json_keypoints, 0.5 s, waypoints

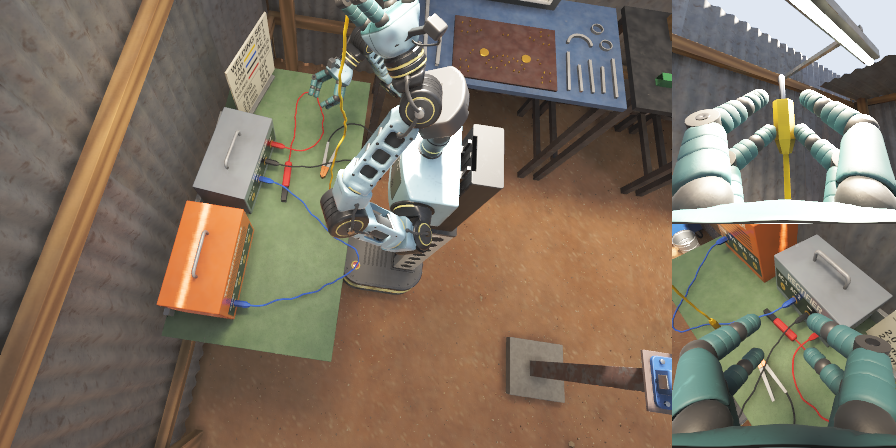R 387 -206 1156, 51 61 -60, 77 -64 0, 40, tips 19 -28 131, 19 28 131, -19 28 131, -19 -28 131. L 296 64 1849, 57 -42 71, -60 -80 0, 27, tips 19 21 131, 19 -21 131, -19 -14 129, -19 17 131. Base. Camera 278 550 2204, 0 -31 -95, -99 -14 5
{"right": {"points": [325.3, -279.6, 1228.3, 363.7, -186.7, 1156.2, 409.5, -225.0, 1156.0], "thumb": [18.6, -27.9, 130.9], "index": [18.6, 28.0, 131.1], "middle": [-18.6, 27.6, 131.1], "ring": [-18.6, -28.1, 131.0]}, "left": {"points": [228.3, 115.0, 1764.3, 282.4, 45.4, 1849.0, 310.3, 82.7, 1849.1], "thumb": [18.6, 21.4, 131.0], "index": [18.6, -21.4, 130.9], "middle": [-18.6, -14.3, 128.7], "ring": [-18.6, 16.9, 130.5]}, "base": [0.0, 0.0, 0.000]}

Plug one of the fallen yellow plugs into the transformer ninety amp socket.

{"right": {"points": [325.4, -279.5, 1228.3, 363.6, -186.6, 1156.2, 409.7, -225.0, 1156.0], "thumb": [18.6, -28.0, 130.9], "index": [18.6, 28.2, 131.1], "middle": [-18.6, 27.8, 131.1], "ring": [-18.6, -28.3, 131.0]}, "left": {"points": [229.4, 100.0, 1733.9, 277.4, 25.8, 1818.4, 308.4, 60.6, 1818.5], "thumb": [18.6, 21.3, 131.1], "index": [18.6, -21.1, 131.0], "middle": [-18.6, 8.1, 117.5], "ring": [-18.6, -6.0, 119.6]}, "base": [-0.1, -0.1, 0.000]}
